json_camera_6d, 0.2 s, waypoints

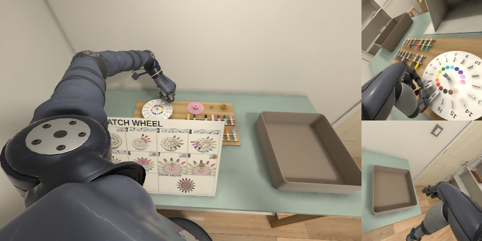R 422 53 249, 0 62 78, 68 -58 46, 96, tips 15 -12 123, 21 106 124, 4 106 125, -13 107 122, -28 104 102. L -72 -99 821, 1 63 78, -81 -45 38, 0, tips 18 -35 106, 19 -55 108, 7 -44 71, -10 -40 62, -21 -39 56. Base. Head 43 51. Camera 645, 0 -62 -78
{"right": {"position": [0.422, 0.053, 0.249], "rotation": [-0.736, -0.529, 0.422, 0.676, -0.575, 0.460], "gripper": 0.096, "thumb": [0.015, -0.012, 0.123], "index": [0.021, 0.106, 0.124], "middle": [0.004, 0.106, 0.125], "ring": [-0.013, 0.107, 0.122], "little": [-0.028, 0.104, 0.102]}, "left": {"position": [-0.072, -0.099, 0.821], "rotation": [-0.585, 0.637, -0.503, -0.811, -0.448, 0.376], "gripper": 0.000, "thumb": [0.018, -0.035, 0.106], "index": [0.019, -0.055, 0.108], "middle": [0.007, -0.044, 0.071], "ring": [-0.010, -0.040, 0.062], "little": [-0.021, -0.039, 0.056]}, "base": [0.000, 0.000, 0.000], "head": [0.742, 0.897]}

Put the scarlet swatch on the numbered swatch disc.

{"right": {"position": [0.422, 0.053, 0.249], "rotation": [-0.736, -0.529, 0.422, 0.677, -0.575, 0.460], "gripper": 0.096, "thumb": [0.015, -0.012, 0.123], "index": [0.021, 0.106, 0.124], "middle": [0.004, 0.106, 0.125], "ring": [-0.013, 0.107, 0.122], "little": [-0.028, 0.104, 0.102]}, "left": {"position": [-0.073, -0.098, 0.823], "rotation": [-0.592, 0.630, -0.502, -0.806, -0.458, 0.376], "gripper": 0.000, "thumb": [0.018, -0.037, 0.106], "index": [0.019, -0.053, 0.107], "middle": [0.007, -0.044, 0.070], "ring": [-0.010, -0.041, 0.062], "little": [-0.021, -0.039, 0.057]}, "base": [0.000, 0.000, 0.000], "head": [0.740, 0.896]}
